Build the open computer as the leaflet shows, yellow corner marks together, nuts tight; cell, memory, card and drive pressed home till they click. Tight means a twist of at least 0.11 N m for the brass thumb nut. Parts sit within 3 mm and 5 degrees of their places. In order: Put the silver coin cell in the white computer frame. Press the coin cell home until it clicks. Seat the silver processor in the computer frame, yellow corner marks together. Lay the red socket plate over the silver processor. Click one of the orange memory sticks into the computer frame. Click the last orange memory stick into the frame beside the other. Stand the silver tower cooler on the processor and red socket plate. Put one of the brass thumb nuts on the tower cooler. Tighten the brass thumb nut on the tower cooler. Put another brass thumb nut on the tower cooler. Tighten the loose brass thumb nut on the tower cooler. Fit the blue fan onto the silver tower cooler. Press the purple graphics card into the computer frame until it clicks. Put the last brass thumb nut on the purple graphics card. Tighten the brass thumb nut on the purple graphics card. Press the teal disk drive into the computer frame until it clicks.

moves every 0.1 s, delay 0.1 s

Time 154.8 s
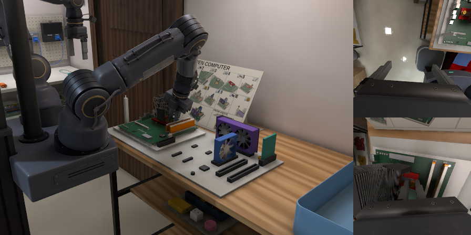C520 R495626581476593528570536439017e507527500 L394564614500600500567500425110e342486558

R499500499487550516500
R499500499487549516500
R499500499487550516500
R499500499487550515500
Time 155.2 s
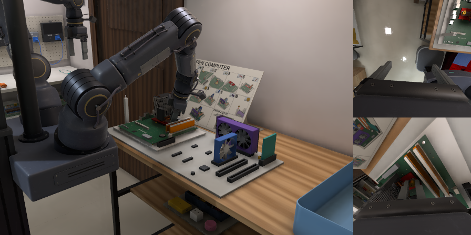C520 R495626581475593528499529404016e502522504 L394564614500600500567500425110e342485558

R499500499487550515500
R499500499487549515500
R499500499487549515500e488494510
R499500499487550515500
